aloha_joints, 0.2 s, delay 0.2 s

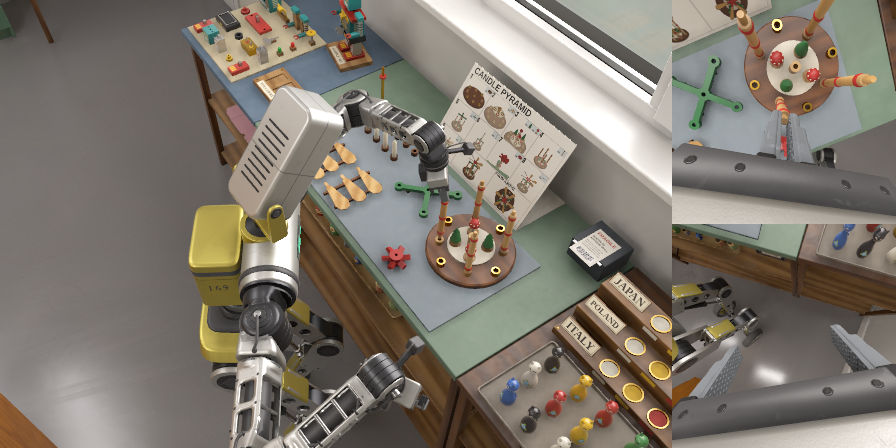R joints 101 95 -70 124 116 -97 -24, 304 -335 290, 17 30 -94, 87 -50 0, 110. L joints 83 51 -66 108 80 -99 50, 470 220 231, 26 -2 -97, -8 -100 0, 8. Torso joints 361. Base. Camera 225 -881 1508, -2 62 -78, 100 -1 -4
[1.452, 0.890, -1.153, 1.893, 1.393, -1.735, 0.865, 0.08, 1.755, 1.661, -1.230, 2.171, 2.030, -1.694, -0.426, 1.00, 0.361, 0.000, 0.000, 0.000]

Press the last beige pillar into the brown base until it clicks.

[1.434, 0.894, -1.159, 1.898, 1.379, -1.718, 0.865, 0.00, 1.755, 1.661, -1.230, 2.171, 2.030, -1.694, -0.426, 1.00, 0.361, 0.000, 0.000, 0.000]
